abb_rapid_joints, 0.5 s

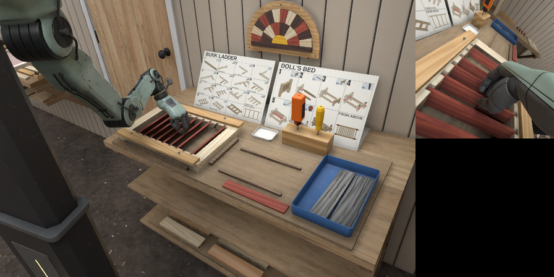R joints -15 29 63 -29 -107 118, 626 45 880, 5 7 -100, -29 -95 -8, 14, tips 19 39 149, 31 73 150, 8 72 148, -13 48 79. Torso joints 767. Camera -413 -659 1642, 73 40 -56, 41 -91 -12
MoveAbsJ [-15.3,28.7,63.4,-29.1,-107.2,117.6], vmax, fine, tool0;
g_MoveTo 14.5;
Set_thumb [19.3,39.0,148.5];
Set_index [31.1,72.9,149.9];
Set_middle [7.8,72.2,148.3];
Set_ring [-13.3,48.4,79.0];
Set_torso [766.5];

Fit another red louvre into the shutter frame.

MoveAbsJ [-14.5,22.3,81.5,-32.9,-109.7,109.6], vmax, fine, tool0;
g_MoveTo 20.3;
Set_thumb [19.2,36.8,148.5];
Set_index [31.1,76.2,149.9];
Set_middle [7.9,76.6,149.8];
Set_ring [-13.3,48.5,79.9];
